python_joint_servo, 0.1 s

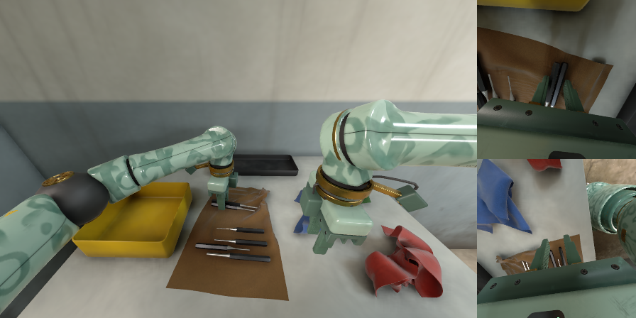R joints 128 43 -95 128 144 -108 33, 407 -151 953, 0 0 -100, -100 9 0, 28. L joints 100 13 -81 75 123 -119 1, 590 48 857, 0 1 -100, 98 -19 0, 29. Torso joints 188. Base. Head 0 32. Camera 227 0 1242, 85 0 -52, 0 -100 0
right.servo_j([2.240, 0.753, -1.650, 2.227, 2.513, -1.880, 0.575])
right.gripper.move(0.028)
left.servo_j([1.745, 0.230, -1.406, 1.315, 2.143, -2.081, 0.011])
left.gripper.move(0.029)
torso.move(0.188)
base.move(0.000, 0.000, 0.000)
head.move(0.000, 0.551)

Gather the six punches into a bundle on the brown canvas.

left.servo_j([1.746, 0.230, -1.407, 1.316, 2.145, -2.082, 0.013])
left.gripper.move(0.026)
head.move(-0.002, 0.551)
